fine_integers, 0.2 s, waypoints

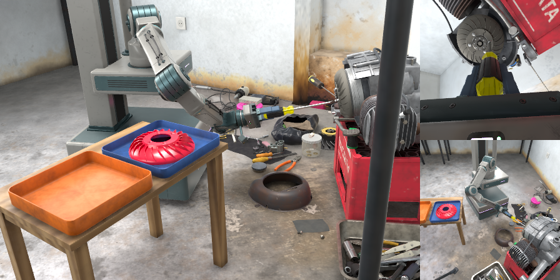R 561 -13 335, 97 13 18, 6 63 -78, 31. Base. Camera 746 -1589 952, -25 87 -42, 97 25 -6
56143,-1255,33521,-7072,12278,-6469,3078,0,0,0

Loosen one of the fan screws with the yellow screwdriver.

56265,-1080,33646,-7024,12242,-6440,2103,6,0,1
